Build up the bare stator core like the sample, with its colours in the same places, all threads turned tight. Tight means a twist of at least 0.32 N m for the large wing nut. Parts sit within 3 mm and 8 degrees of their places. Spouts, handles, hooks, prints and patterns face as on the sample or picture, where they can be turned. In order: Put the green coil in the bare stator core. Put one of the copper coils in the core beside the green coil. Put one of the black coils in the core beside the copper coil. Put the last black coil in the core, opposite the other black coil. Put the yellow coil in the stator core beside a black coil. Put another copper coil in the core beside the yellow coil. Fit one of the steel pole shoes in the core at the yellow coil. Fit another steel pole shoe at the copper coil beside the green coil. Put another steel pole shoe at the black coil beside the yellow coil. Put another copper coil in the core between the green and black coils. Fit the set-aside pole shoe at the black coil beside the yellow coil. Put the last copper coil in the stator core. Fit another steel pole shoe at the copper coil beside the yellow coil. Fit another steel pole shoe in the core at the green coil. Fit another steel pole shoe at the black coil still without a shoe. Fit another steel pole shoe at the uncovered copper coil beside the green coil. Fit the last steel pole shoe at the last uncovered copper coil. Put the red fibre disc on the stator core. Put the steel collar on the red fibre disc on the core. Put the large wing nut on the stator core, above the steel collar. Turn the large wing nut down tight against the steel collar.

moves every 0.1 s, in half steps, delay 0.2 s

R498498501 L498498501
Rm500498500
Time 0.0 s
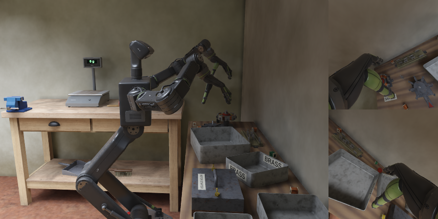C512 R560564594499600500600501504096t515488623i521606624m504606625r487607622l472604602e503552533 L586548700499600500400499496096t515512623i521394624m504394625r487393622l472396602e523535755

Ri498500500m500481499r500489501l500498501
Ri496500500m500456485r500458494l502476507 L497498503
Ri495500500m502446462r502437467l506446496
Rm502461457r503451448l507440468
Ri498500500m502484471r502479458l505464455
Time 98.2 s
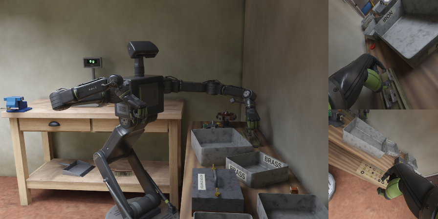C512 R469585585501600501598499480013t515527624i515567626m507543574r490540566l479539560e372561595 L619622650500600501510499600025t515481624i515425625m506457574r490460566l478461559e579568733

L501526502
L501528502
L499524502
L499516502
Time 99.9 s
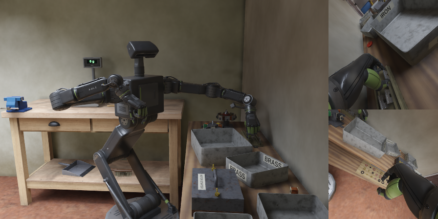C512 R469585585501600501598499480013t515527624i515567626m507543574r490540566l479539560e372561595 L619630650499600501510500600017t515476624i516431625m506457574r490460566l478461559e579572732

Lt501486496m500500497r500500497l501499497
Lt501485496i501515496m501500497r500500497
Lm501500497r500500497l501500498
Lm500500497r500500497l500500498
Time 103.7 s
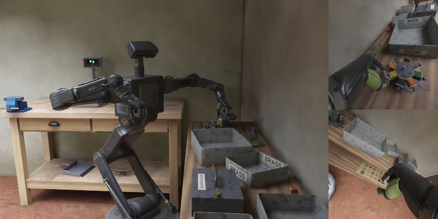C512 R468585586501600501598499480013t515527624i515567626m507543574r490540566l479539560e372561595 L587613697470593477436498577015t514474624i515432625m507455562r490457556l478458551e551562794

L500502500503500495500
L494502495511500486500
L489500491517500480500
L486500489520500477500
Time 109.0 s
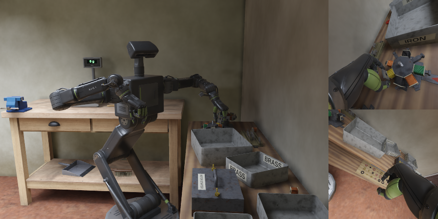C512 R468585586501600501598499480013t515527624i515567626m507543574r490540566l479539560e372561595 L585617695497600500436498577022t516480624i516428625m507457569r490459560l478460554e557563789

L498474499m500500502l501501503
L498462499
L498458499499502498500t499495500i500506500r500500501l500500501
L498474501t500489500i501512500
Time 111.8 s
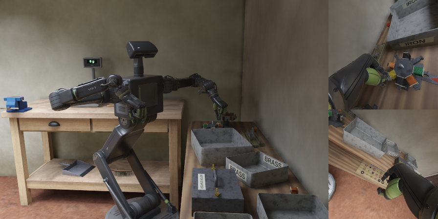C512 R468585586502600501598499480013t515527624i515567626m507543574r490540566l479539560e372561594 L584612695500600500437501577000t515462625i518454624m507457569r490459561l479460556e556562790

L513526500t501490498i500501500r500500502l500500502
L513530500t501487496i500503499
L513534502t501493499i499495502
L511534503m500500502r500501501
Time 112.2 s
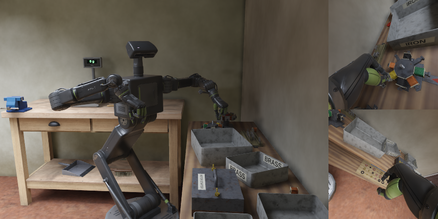C512 R468585586502600501598498480013t515527624i515567626m507543574r490540566l479539560e373561594 L585612695500600500437500577000t514465626i518455624m507457571r490459563l479460557e557563789

Lr500501502l500501501
L509534503m500500502l500501502
hold
Lt500491498m500500501
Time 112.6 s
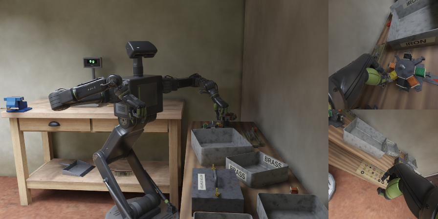C512 R468585586502600501598498480013t515527624i515567626m507543574r490540566l479539560e373561594 L585612695500600500437500577000t515467627i518456623m507457573r490460565l478461558e557563789

L507528504
L505520503
L502510501r500500501
L500500500i499494502
L500494500t501494498i499493502
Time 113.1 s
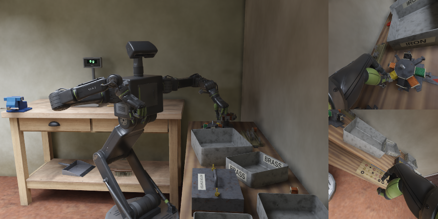C512 R468585586501600501598499480013t515527624i515567626m507543574r490540566l479539560e373561594 L585612695499600501437499577000t515466627i518455624m507457574r490460565l478461559e558563789

L500488500t501498499i499491502
L495488504t501502499i499490501
L492494507i499492500
L492498509499500498500
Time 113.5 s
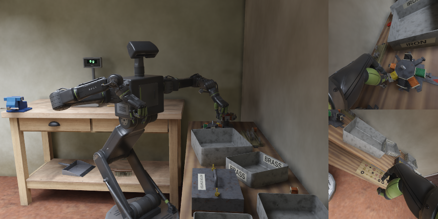C512 R469585585501600501598499480013t515527624i515567626m507543574r490540566l479539560e372561595 L585610694500600500437499577000t515462625i517449626m507457574r490460566l478461560e557563789

L494498508
L495498504
L498500501
L500504500
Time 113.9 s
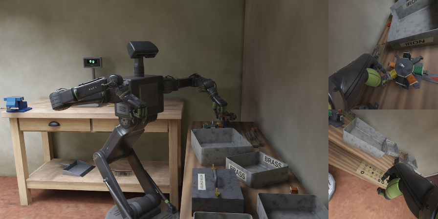C512 R468585586501600501598499480013t515527624i515567626m507543574r490540566l479539560e372561595 L584610696501600500436500577000t515464625i516442625m507457574r490460566l478461560e556562791

L502508499
L503510497
L505510496
L505510496
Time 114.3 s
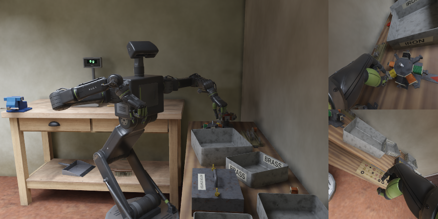C512 R468585586501600501598499480013t515527624i515567626m507543574r490540566l479539560e372561595 L584611696501600500436500577000t515464625i516442625m507457574r490460566l478461560e555562791

L504514499500500500500
L504518501
L503522503i499496502
Li499495502
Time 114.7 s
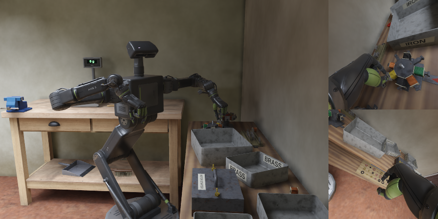C512 R468585586501600501598499480013t515527624i515567626m507543574r490540566l479539560e372561595 L585612695502600499437502577000t515464625i516445624m507457574r490460566l478461560e556562790

Li499494502
Lt500501500
Lt500502500i499494501
hold
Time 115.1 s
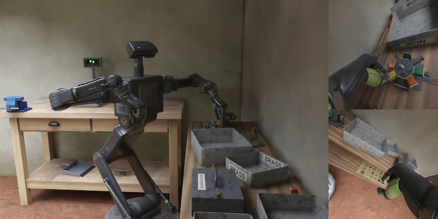C512 R468585586502600501598499480013t515527624i515567626m507543574r490540566l479539560e372561595 L584612695502600499437502577000t515463624i516444625m507457574r490460566l478461560e556562790

hold
L506524505i498494502
L506530507t500499500i500499500
L507534508t500495499i501505499m500500498r500499498l501499498
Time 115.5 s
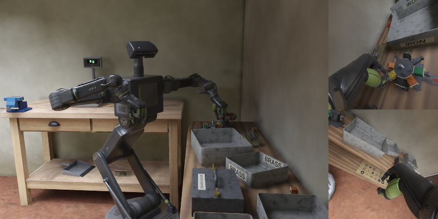C512 R468585586502600501598499480013t515527624i515567626m507543574r490540566l479539560e372561594 L584612695501600499437502577000t515463624i516443625m507457574r490460566l478461560e556562790

L509536510t500491498i501509497m500500497r500500497
L509534508t500491497i501509497m500500497r500500497l501500497
Li501505498m500500497r500500497l500500498
Lt499498500i501503499m500500497r500500497l500500498
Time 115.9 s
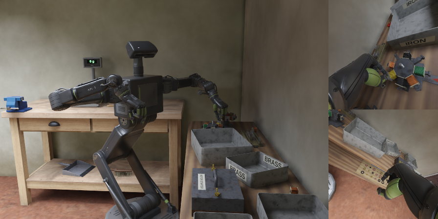C512 R468585585502600501598499480013t515527624i515567626m507543574r490540566l479539560e373561594 L585613695502600498437502577000t517458622i517447624m507457571r490460564l479460558e556562790

Lt499499500i500502499m500500497r500500497l500500498
L502528508i500503499m500500497r500500497l501499498
L502532508m500500497l501499498
L502536508t499498500i501504499m500500497r500499497l500499498
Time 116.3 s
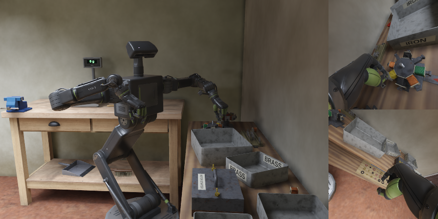C512 R468585586502600501598499480013t515527624i515567626m507543574r490540566l479539560e373561594 L585613695501600498437502577000t517457622i517447624m507456568r490460560l479460555e556563790

L503540510t499497500i501505499m500500497l500500498
L503542510i501506498m500499498l500499498
L503538510i501505498m500499498r500499499
Lt499500500i500503499l500499499
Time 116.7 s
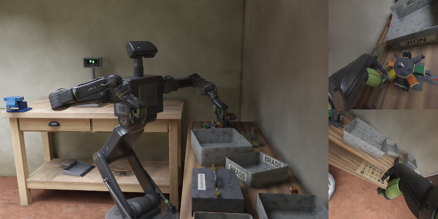C512 R468585586502600501598499480013t515527624i515567626m507543574r490540566l479539560e373561594 L585615695502600498437503577000t517457622i517446624m507456564r490459557l479459552e556563791

Lt499502501i500502500r499498499
Lm500500501r499499500l500500501
L503534510t499500500i500503499
L502526508t499501501
L500518508t499502501i500501500m500500501
L500508506t499500500i500503499
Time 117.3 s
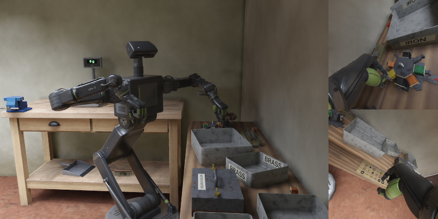C512 R468585585502600501598499480013t515527624i515567626m507543574r490540566l479539560e373561594 L585615695502600498437503578000t517457622i517446624m507455563r490457557l478458552e555563791

L500498506
L501488504t499500500
L504476501502502499500i500502499
L520468492503510497500t499506502i499495502m499501508r500502508l501502507
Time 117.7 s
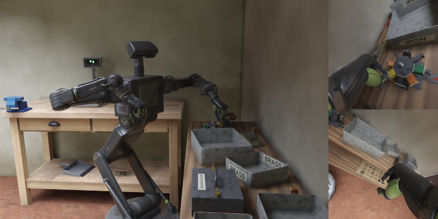C512 R468585585501600501598499480013t515527624i515567626m507543574r490540566l479539560e372561594 L585615696501600499437501577000t516458622i516446624m507455564r490457557l478458552e556563791

L541468484504520493500t499513502i498489502
L561480475507528489500t499522502i498480501
L575494471507532489500i499484500m500500503r500500502
L581504470507534489500t500510500m500500502r500500501l500501501
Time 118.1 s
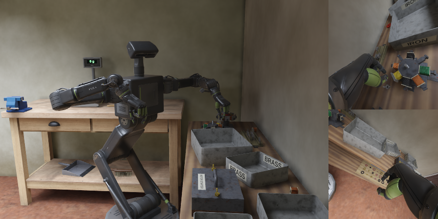C512 R468585586501600501598499480013t515527624i515567626m507543574r490540566l479539560e372561595 L590609694503600501443501582000t515464624i516441625m506457571r490459563l479460557e558562788

L581510471507534488500
L579518470504534486500m500500501r500500501e532502455
L577524473504534484500
L574536474504532484500
